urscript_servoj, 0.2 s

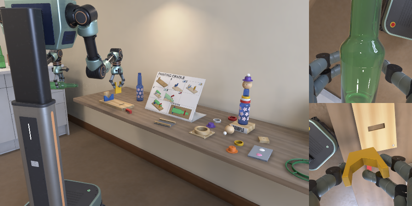R joints 13 -3 95 -3 -108 38, 484 -224 185, 1 0 -100, 78 -63 1, 32, tips 0 -26 145, 12 36 147, -12 10 142. L joints 2 -4 107 -4 -109 10, 422 219 178, 0 0 -100, -98 -19 0, 54, tips 0 37 145, 12 -34 147, -12 -35 147. Torso joints 845. Base. Camera -1162 -927 605, 92 24 -30, 25 -97 0
servoj([0.2299, -0.0494, 1.6634, -0.0560, -1.8861, 0.6703]) # right
rq_move(191) # right
set_thumb([0.000, -0.026, 0.145]) # right
set_index([0.012, 0.036, 0.147]) # right
set_middle([-0.012, 0.010, 0.142]) # right
servoj([0.0426, -0.0722, 1.8683, -0.0780, -1.9100, 0.1672]) # left
rq_move(145) # left
set_thumb([0.000, 0.037, 0.145]) # left
set_index([0.012, -0.034, 0.147]) # left
set_middle([-0.012, -0.035, 0.147]) # left
set_torso([0.845])
set_base([0.000, 0.000, 0.0000])

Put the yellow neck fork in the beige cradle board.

servoj([0.3060, -0.0459, 1.4911, -0.0593, -1.7612, 0.6776]) # right
rq_move(221) # right
set_thumb([0.000, -0.008, 0.140]) # right
set_index([0.012, 0.005, 0.139]) # right
set_middle([-0.012, 0.009, 0.142]) # right
servoj([0.0441, -0.0733, 1.8680, -0.0804, -1.9115, 0.1664]) # left
rq_move(175) # left
set_thumb([0.000, 0.012, 0.139]) # left
set_index([0.012, -0.014, 0.142]) # left
set_middle([-0.012, -0.014, 0.142]) # left
